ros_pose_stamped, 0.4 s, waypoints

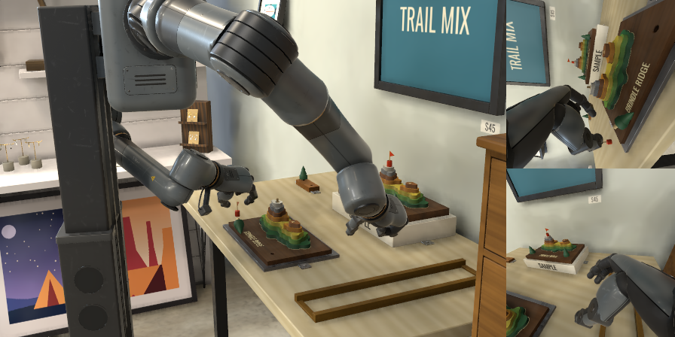R 461 -165 120, -16 65 -74, 97 24 0, 64, tips 17 6 124, 27 87 125, 6 87 125, -13 41 66. L 218 128 96, 2 72 -69, -98 -14 -17, 20, tips 17 -20 123, 26 -69 125, 6 -44 74, -13 -40 66. Base. Camera 111 -1261 566, 10 96 -27, 99 -11 -3
right_pose: {position: {x: 0.4611, y: -0.1650, z: 0.1197}, orientation: {x: -0.575, y: -0.735, z: -0.222, w: 0.284}}
right_gripper: {position: 0.0640}
right_thumb: {thumb_x: 0.0169, thumb_y: 0.0064, thumb_z: 0.1238}
right_index: {index_x: 0.0272, index_y: 0.0866, index_z: 0.1247}
right_middle: {middle_x: 0.0056, middle_y: 0.0872, middle_z: 0.1245}
right_ring: {ring_x: -0.0131, ring_y: 0.0406, ring_z: 0.0664}
left_pose: {position: {x: 0.2185, y: 0.1277, z: 0.0956}, orientation: {x: -0.716, y: 0.579, z: 0.239, w: 0.310}}
left_gripper: {position: 0.0200}
left_thumb: {thumb_x: 0.0173, thumb_y: -0.0199, thumb_z: 0.1233}
left_index: {index_x: 0.0255, index_y: -0.0689, index_z: 0.1247}
left_middle: {middle_x: 0.0056, middle_y: -0.0438, middle_z: 0.0743}
left_ring: {ring_x: -0.0131, ring_y: -0.0402, ring_z: 0.0660}
base: {forward: 0.0000, left: 0.0000, turn_left: 0.000}

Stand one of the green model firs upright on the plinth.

right_pose: {position: {x: 0.4610, y: -0.1646, z: 0.1198}, orientation: {x: -0.574, y: -0.735, z: -0.223, w: 0.283}}
right_gripper: {position: 0.0639}
right_thumb: {thumb_x: 0.0168, thumb_y: 0.0066, thumb_z: 0.1238}
right_index: {index_x: 0.0276, index_y: 0.0864, index_z: 0.1248}
right_middle: {middle_x: 0.0056, middle_y: 0.0875, middle_z: 0.1245}
right_ring: {ring_x: -0.0134, ring_y: 0.0407, ring_z: 0.0659}
left_pose: {position: {x: 0.2177, y: 0.1248, z: 0.0944}, orientation: {x: -0.699, y: 0.566, z: 0.268, w: 0.344}}
left_gripper: {position: 0.0221}
left_thumb: {thumb_x: 0.0168, thumb_y: -0.0192, thumb_z: 0.1236}
left_index: {index_x: 0.0257, index_y: -0.0719, index_z: 0.1250}
left_middle: {middle_x: 0.0056, middle_y: -0.0439, middle_z: 0.0750}
left_ring: {ring_x: -0.0131, ring_y: -0.0402, ring_z: 0.0669}
